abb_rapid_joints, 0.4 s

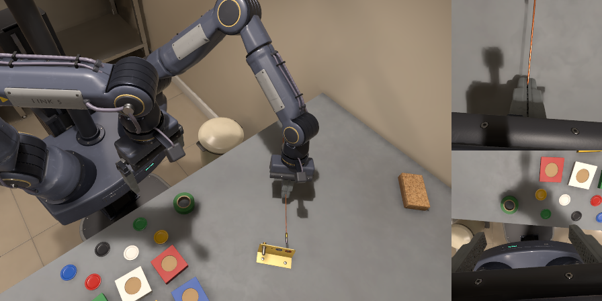R joints -45 21 -4 85 -14 87 43, 377 -16 300, 0 0 -100, 0 -100 0, 110. L joints 19 40 14 86 -22 47 -49, 560 254 51, 15 -21 -97, -80 -60 0, 0. Torso joints 514. Base. Camera 711 -187 851, -38 44 -81, 74 67 1
T_ROB_R: MoveAbsJ [-44.8,21.2,-4.3,85.5,-13.6,86.9,43.1], vmax, fine, tool0;
T_ROB_R: g_MoveTo 110.0;
T_ROB_L: MoveAbsJ [18.6,40.0,14.4,85.7,-21.6,47.0,-49.5], vmax, fine, tool0;
T_ROB_L: g_MoveTo 0.0;
Set_torso [514.5];
Set_base [0.0,0.0,0.0];

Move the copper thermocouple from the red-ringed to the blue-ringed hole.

T_ROB_L: MoveAbsJ [17.5,38.5,14.0,89.5,-21.9,44.9,-47.6], vmax, fine, tool0;
Set_base [0.1,-0.1,0.0];
